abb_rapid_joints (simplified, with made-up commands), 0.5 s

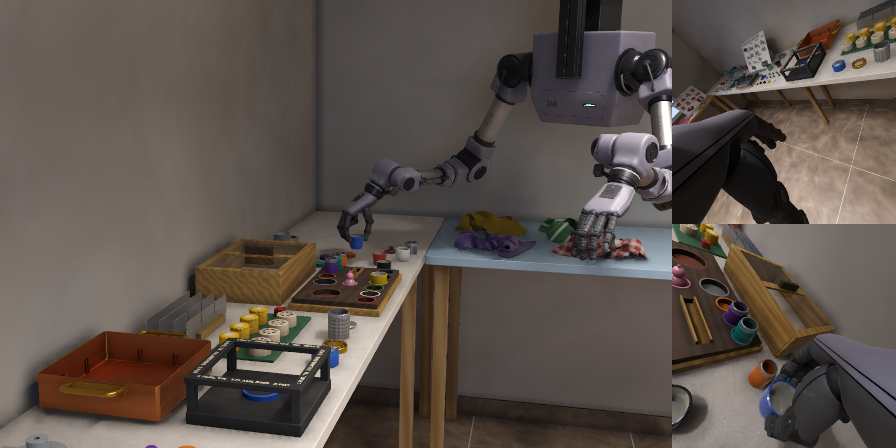R joints -4 29 96 12 -57 29, 463 -472 94, 0 0 -100, 93 -36 0, 37, tips 15 20 124, 23 71 126, 5 72 125, -12 41 57, -27 38 53. L joints 25 25 92 25 -80 1, 592 425 246, 0 0 -100, -100 0 0, 96, tips 15 12 123, 26 -105 124, 5 -106 125, -16 -106 122, -40 -102 103. Torso joints 612. Base. Camera 2035 1323 628, -63 -75 -20, -77 64 0
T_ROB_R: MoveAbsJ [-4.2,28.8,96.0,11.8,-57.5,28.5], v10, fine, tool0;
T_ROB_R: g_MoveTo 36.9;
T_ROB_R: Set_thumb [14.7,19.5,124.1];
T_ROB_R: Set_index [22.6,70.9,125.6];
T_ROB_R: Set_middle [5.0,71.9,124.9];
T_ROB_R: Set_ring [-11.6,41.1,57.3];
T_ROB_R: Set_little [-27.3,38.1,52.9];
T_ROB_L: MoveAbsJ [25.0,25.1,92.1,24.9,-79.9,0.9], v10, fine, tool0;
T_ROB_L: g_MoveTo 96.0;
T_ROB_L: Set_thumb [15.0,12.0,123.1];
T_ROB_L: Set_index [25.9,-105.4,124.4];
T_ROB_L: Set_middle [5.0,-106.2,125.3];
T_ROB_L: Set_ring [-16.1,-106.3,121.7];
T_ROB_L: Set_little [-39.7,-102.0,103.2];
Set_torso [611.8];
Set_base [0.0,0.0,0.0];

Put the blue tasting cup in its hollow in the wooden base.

T_ROB_R: MoveAbsJ [2.4,8.7,99.9,-2.3,-66.9,18.1], v300, fine, tool0;
T_ROB_R: g_MoveTo 21.9;
T_ROB_R: Set_thumb [16.1,27.7,122.8];
T_ROB_R: Set_index [22.7,67.4,125.0];
T_ROB_R: Set_middle [5.0,68.0,124.0];
T_ROB_R: Set_ring [-11.6,41.9,56.5];
T_ROB_R: Set_little [-27.3,39.2,50.9];
T_ROB_L: MoveAbsJ [25.1,25.2,92.1,25.0,-79.9,0.9], v10, fine, tool0;
Set_base [0.0,-0.1,0.0];
